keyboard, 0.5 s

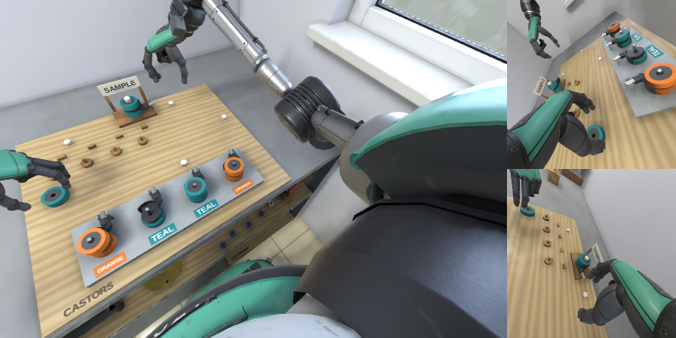R -208 343 517, -1 100 1, -100 -1 8, 60, tips 15 9 125, 24 84 126, 6 84 125, -10 40 66, -21 39 59. L -420 420 190, 1 100 -1, -65 0 -76, 60, tips 15 -9 125, 24 -84 125, 6 -85 126, -10 -41 64, -22 -39 59. Base. Camera 498, 6 84 55, 100 -7 0

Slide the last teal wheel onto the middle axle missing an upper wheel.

L> a23 f26 w17 q2 ring 0 0 1 little 1 0 1
